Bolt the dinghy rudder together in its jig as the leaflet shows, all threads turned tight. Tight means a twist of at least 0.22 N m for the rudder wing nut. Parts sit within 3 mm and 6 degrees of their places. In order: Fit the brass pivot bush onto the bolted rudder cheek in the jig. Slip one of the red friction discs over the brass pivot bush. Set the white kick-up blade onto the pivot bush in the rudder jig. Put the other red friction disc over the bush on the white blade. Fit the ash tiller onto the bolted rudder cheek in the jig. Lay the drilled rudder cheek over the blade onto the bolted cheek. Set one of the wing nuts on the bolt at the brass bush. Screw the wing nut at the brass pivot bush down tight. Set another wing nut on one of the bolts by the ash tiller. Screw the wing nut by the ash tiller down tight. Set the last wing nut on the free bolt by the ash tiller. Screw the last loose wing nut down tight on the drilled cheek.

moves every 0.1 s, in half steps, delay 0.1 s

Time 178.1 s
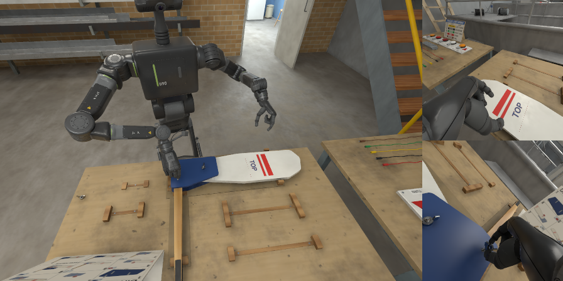C544 R458692388500600500540500408006t516531624i516561626m507544568r490541560l478540554e374619392 L567661442468581451415499553032t515486624i515421625m506456575r490459566l479461560e542639554

R497510499
R499510498
R499510498
R497512499
R497512499
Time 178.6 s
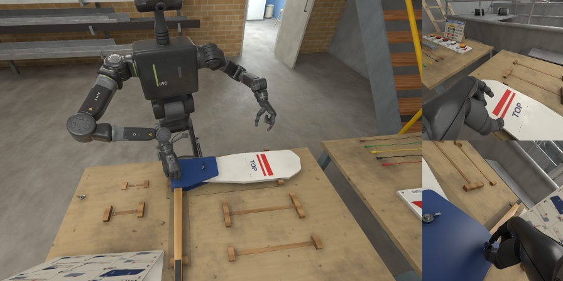C544 R457695388500600500540500408006t516531624i516561626m507544568r490541560l478540554e374621392 L568661442468581451415499553032t515486624i515421625m506456575r490459566l479461560e542639554

R499510498
R499508498
R499506498
hold
hold
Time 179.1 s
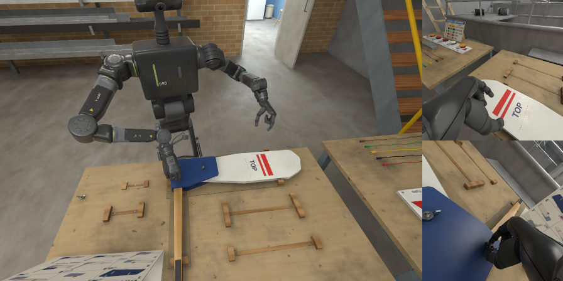C544 R458697388500600500540500408008t516530625i516562626m507544568r490541560l478540554e374622393 L567661442468581451415499553032t515486624i515421625m506456575r490459566l479461560e542639554

Rt500504499i500496499
Rt500501500i500499500
Rt500499500i500501500
Rt500499500i500501500
Rt500498500i500502500
Rt500497500i500502500
Rt500494500i500507500m500500501r500500501l500500501
Rt500490500i500511500m500499503r500500502l500499502
Rt499491500i499511500m500499504r500499503l501499503
Rr500499503l501499503
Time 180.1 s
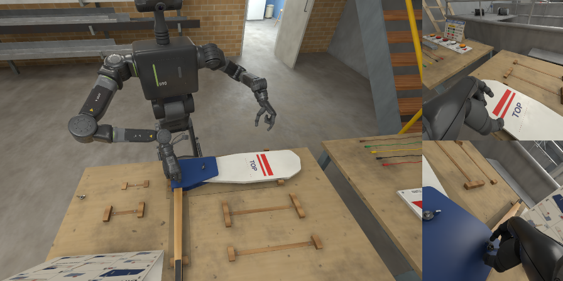C544 R458697388500600500540500408022t515521625i515573626m507543570r490541562l478539556e374622393 L567661442468581451415499553032t515486624i515421625m506456575r490459566l479461560e542639554

Ri500502499m499501503r500499503
Ri500500499l500500502
Rm500500502r500500502
Rm500500501
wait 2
R498498501
R496494505
